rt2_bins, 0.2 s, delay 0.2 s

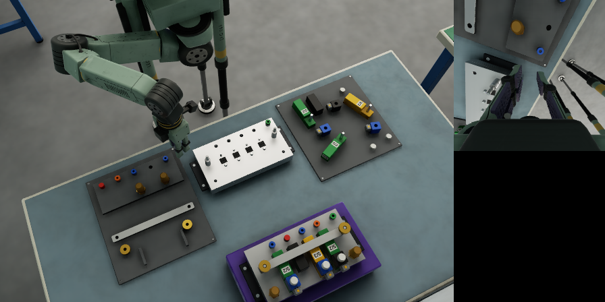R 517 -170 90, 0 1 -100, -94 -35 0, 28. Base. Camera 1079 -246 1149, -41 17 -90, 41 91 -2

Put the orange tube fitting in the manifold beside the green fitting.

0 125 84 126 127 127 125 195 128 128 128
